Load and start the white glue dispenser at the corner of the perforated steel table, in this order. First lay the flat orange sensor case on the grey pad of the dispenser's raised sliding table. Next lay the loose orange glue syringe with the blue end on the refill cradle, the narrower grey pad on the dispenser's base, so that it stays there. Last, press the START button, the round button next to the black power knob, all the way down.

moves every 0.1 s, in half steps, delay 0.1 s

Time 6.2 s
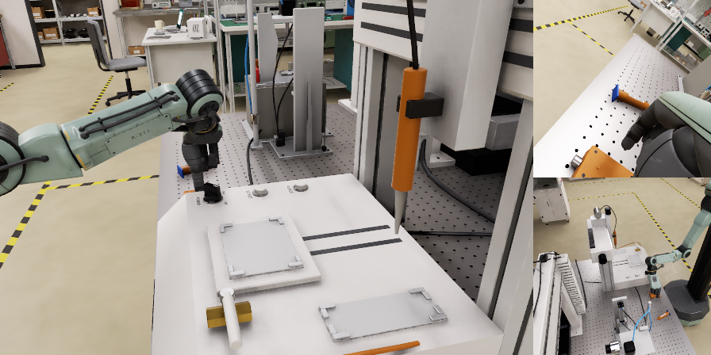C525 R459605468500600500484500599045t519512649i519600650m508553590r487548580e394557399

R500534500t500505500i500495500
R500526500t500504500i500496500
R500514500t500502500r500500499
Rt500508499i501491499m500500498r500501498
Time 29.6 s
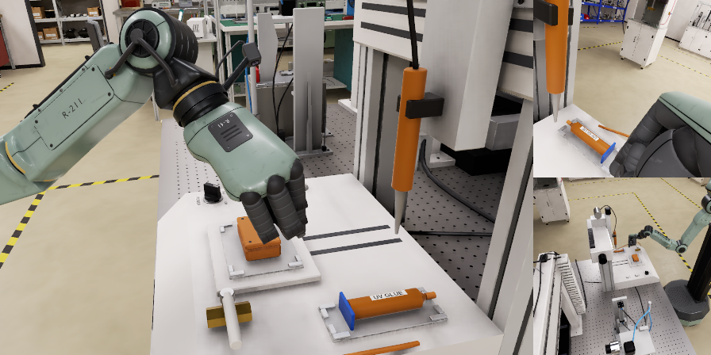C525 R506567364531594513550496413000t527553597i523558649m508553590r487549580e395559380

R484504602485460507500
R485504604485458507500
R483504604485458505500
R483506604484458501500
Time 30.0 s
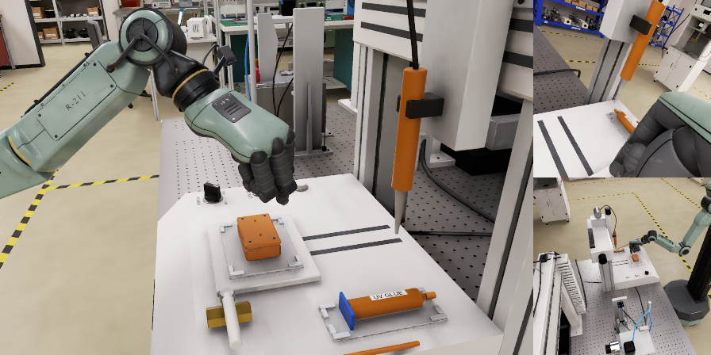C525 R502568383524597510571489430000t527553597i523558649m508553590r487549580e390560385

R483506604484458501500
R482504602484458499500
R483504604485460496500
R482506602485460496500
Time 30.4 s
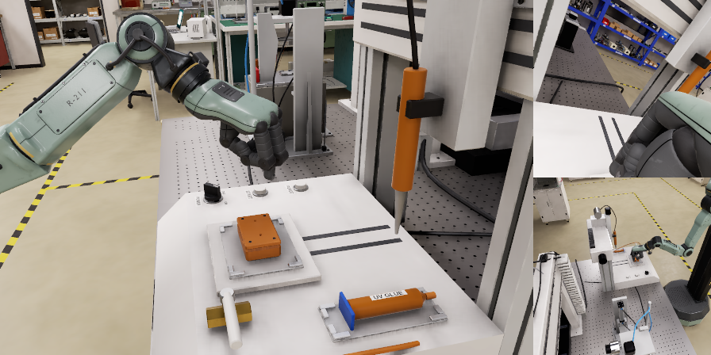C525 R498569409522598502590481462000t527553597i523558649m508553590r487549580e386561389

R482510598485462496500
R485524583489468496500
R488538563493474495500
R493550534497486496500
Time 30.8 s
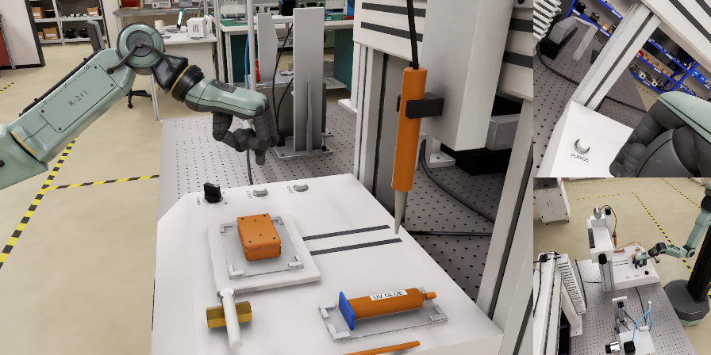C525 R494572427524597498596476487000t527553597i523558649m508553590r487549580e382562392

R498552511
R502544500
R502534498
R500526498
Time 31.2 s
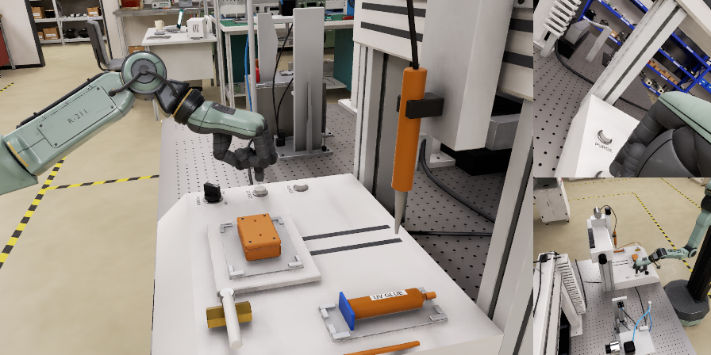C525 R494583432526597498596474493000t527553597i523558649m508553590r487549580e378563391

R500520498500500500500
R500518500
R500518500
hold
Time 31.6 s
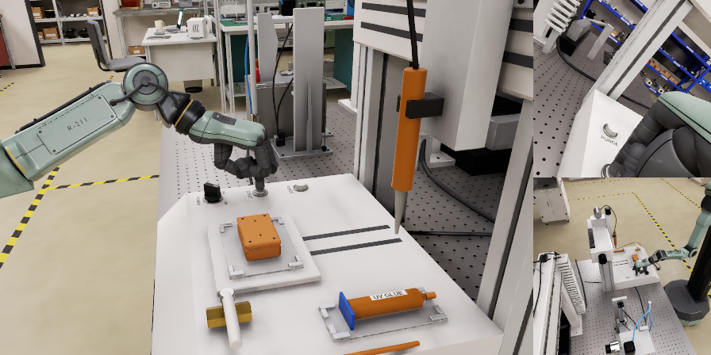C525 R494587431526596498596474493000t527553597i523558649m508553590r487549580e377563390

R500514500
Ri500499500
hold
R500512500
R498496498
